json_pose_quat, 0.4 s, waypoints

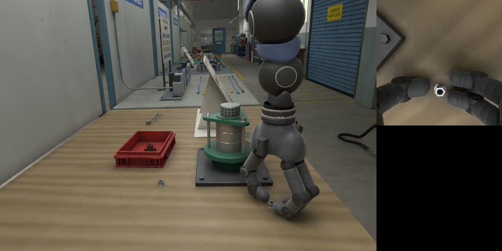R 341 -674 2, 1 0 -100, 51 86 1, 22, tips 0 -23 159, 15 22 160, -15 22 160. Base. Camera 857 -640 329, -88 -37 -29, -37 93 -4
{"arm": {"position": [0.341, -0.674, 0.002], "rotation": [0.005, 0.266, 0.964, 0.001], "gripper": 0.022, "thumb": [0.000, -0.023, 0.159], "index": [0.015, 0.022, 0.160], "middle": [-0.015, 0.022, 0.160]}, "base": [0.000, 0.000, 0.000]}

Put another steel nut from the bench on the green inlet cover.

{"arm": {"rotation": [0.004, 0.268, 0.963, 0.002], "gripper": 0.009, "thumb": [0.000, -0.016, 0.159], "index": [0.015, 0.013, 0.160], "middle": [-0.015, 0.014, 0.160]}}
